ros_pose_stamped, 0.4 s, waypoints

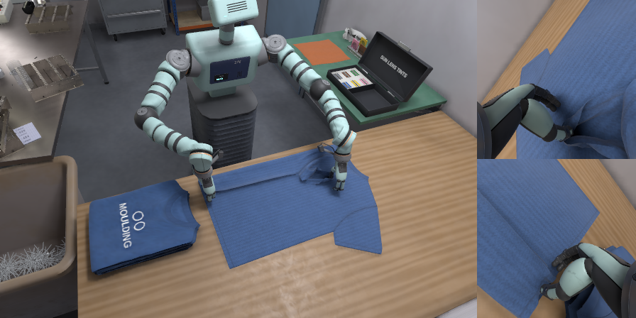R 599 -249 40, -45 0 -89, 89 1 -45, 37, tips 13 14 104, 18 64 105, 3 64 105. L 719 247 30, -21 4 -98, -97 15 21, 40, tips 13 -13 104, 17 -66 105, 4 -66 105. Base. Camera 1252 -393 985, -61 25 -75, 34 94 3
right_pose: {position: {x: 0.5986, y: -0.2487, z: 0.0400}, orientation: {x: -0.685, y: -0.691, z: 0.163, w: 0.164}}
right_gripper: {position: 0.0373}
right_thumb: {thumb_x: 0.0131, thumb_y: 0.0143, thumb_z: 0.1041}
right_index: {index_x: 0.0175, index_y: 0.0642, index_z: 0.1054}
right_middle: {middle_x: 0.0032, middle_y: 0.0642, middle_z: 0.1050}
left_pose: {position: {x: 0.7186, y: 0.2468, z: 0.0300}, orientation: {x: 0.646, y: -0.756, z: -0.080, w: 0.067}}
left_gripper: {position: 0.0397}
left_thumb: {thumb_x: 0.0127, thumb_y: -0.0134, thumb_z: 0.1042}
left_index: {index_x: 0.0175, index_y: -0.0657, index_z: 0.1050}
left_middle: {middle_x: 0.0036, middle_y: -0.0656, middle_z: 0.1051}
base: {forward: 0.0000, left: 0.0000, turn_left: 0.000}

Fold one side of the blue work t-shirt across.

right_pose: {position: {x: 0.6567, y: -0.2483, z: 0.1026}, orientation: {x: -0.702, y: -0.710, z: 0.030, w: 0.034}}
right_gripper: {position: 0.0374}
right_thumb: {thumb_x: 0.0133, thumb_y: 0.0136, thumb_z: 0.1043}
right_index: {index_x: 0.0175, index_y: 0.0641, index_z: 0.1055}
right_middle: {middle_x: 0.0032, middle_y: 0.0644, middle_z: 0.1051}
left_pose: {position: {x: 0.7689, y: 0.2550, z: 0.0287}, orientation: {x: 0.678, y: -0.730, z: 0.061, w: -0.058}}
left_gripper: {position: 0.0400}
left_thumb: {thumb_x: 0.0127, thumb_y: -0.0135, thumb_z: 0.1042}
left_index: {index_x: 0.0174, index_y: -0.0661, index_z: 0.1054}
left_middle: {middle_x: 0.0031, middle_y: -0.0658, middle_z: 0.1054}
